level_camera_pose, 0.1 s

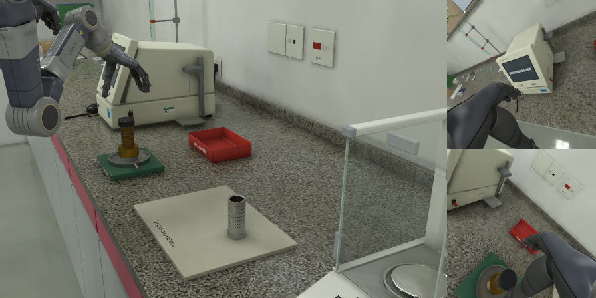R -292 318 1363, -4 100 5, 79 0 61, 96, tips 15 -12 123, 21 106 124, 4 106 125, -13 107 122, -28 104 102. L -562 180 1547, 0 100 0, -48 0 -88, 96, tips 15 12 123, 21 -106 124, 4 -106 125, -13 -107 122, -28 -104 102. Base. Camera 550, 0 35 94, 100 1 0
R427580591496600505579500561096t500500500i500500500m500500500r500500500l500500500 L360545637500600500452500412096t500500500i500500500m500500500r500500500l500500500 B500500500

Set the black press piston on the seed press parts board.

R428583587499600501581500559096
